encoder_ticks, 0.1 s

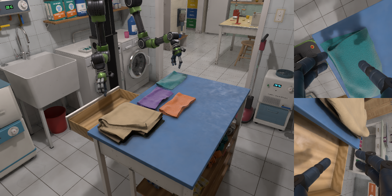R joints 50 -7 119 9 -98 7, 399 -560 961, 56 -59 -59, 24 -56 79, 47, tips 0 -33 146, 12 32 147, -12 32 147. L joints -10 14 101 13 -77 161, 590 112 961, 0 1 -100, 87 -50 0, 59, tips 0 39 145, 12 -37 147, -12 -37 147. Torso joints 690. Base. Camera 1364 -1400 1638, -51 70 -51, 82 57 -3
2614,1971,3402,2148,933,2133,47,0,-33,146,12,32,147,-12,32,147,1940,2203,3197,2196,1176,3879,59,0,39,145,12,-37,147,-12,-37,147,690,0,0,2048

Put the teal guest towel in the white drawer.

2512,2008,3385,2150,947,2364,50,0,-33,146,12,32,147,-12,33,147,1940,2215,3177,2196,1185,3878,61,0,39,145,12,-38,147,-12,-38,147,690,0,0,2048
